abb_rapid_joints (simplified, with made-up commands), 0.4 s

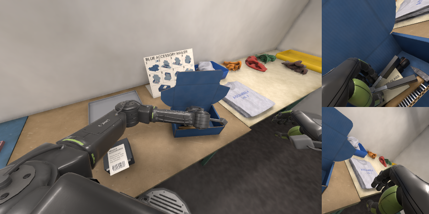R joints 15 45 11 141 37 -89 28, 437 -307 249, 41 0 -91, 91 0 41, 29, tips 15 25 124, 21 69 125, 4 69 125, -12 69 121, -27 71 109. L joints 66 7 -87 86 19 -87 89, 546 -37 56, 18 4 -98, -97 -15 -19, 26, tips 15 -28 123, 21 -68 125, 4 -71 124, -13 -68 121, -27 -70 109. Torso joints 415. Base. Head 18 46. Camera 99 22 585, 66 21 -72, 31 -95 0
T_ROB_R: MoveAbsJ [14.8,44.7,10.6,141.1,37.4,-89.4,27.8], v10, fine, tool0;
T_ROB_R: g_MoveTo 29.1;
T_ROB_R: Set_thumb [14.7,24.9,123.9];
T_ROB_R: Set_index [21.1,69.0,125.1];
T_ROB_R: Set_middle [4.0,68.9,124.8];
T_ROB_R: Set_ring [-12.3,69.2,121.4];
T_ROB_R: Set_little [-27.0,71.1,109.2];
T_ROB_L: MoveAbsJ [66.3,7.3,-87.2,86.4,18.7,-87.5,89.3], v10, fine, tool0;
T_ROB_L: g_MoveTo 25.8;
T_ROB_L: Set_thumb [15.4,-28.5,123.1];
T_ROB_L: Set_index [20.9,-68.0,124.7];
T_ROB_L: Set_middle [4.1,-70.5,124.4];
T_ROB_L: Set_ring [-12.6,-67.7,121.2];
T_ROB_L: Set_little [-27.2,-69.8,109.4];
Set_torso [415.1];
Set_base [0.0,0.0,0.0];
Set_head [17.9,46.1];

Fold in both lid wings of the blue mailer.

T_ROB_R: MoveAbsJ [14.6,44.7,10.6,141.2,37.4,-89.4,27.8], v10, fine, tool0;
T_ROB_R: g_MoveTo 29.7;
T_ROB_R: Set_thumb [14.9,25.3,123.7];
T_ROB_R: Set_index [21.4,69.0,124.8];
T_ROB_R: Set_middle [4.0,68.9,124.9];
T_ROB_R: Set_ring [-12.3,69.7,121.5];
T_ROB_R: Set_little [-26.9,70.6,109.1];
T_ROB_L: MoveAbsJ [70.4,6.6,-79.3,88.0,28.8,-97.6,87.9], v150, fine, tool0;
T_ROB_L: g_MoveTo 32.3;
T_ROB_L: Set_thumb [15.5,-23.1,124.4];
T_ROB_L: Set_index [20.9,-70.2,125.9];
T_ROB_L: Set_middle [4.1,-70.1,125.3];
T_ROB_L: Set_ring [-12.6,-70.8,121.2];
T_ROB_L: Set_little [-27.2,-72.9,108.9];
Set_base [0.1,-0.2,0.0];
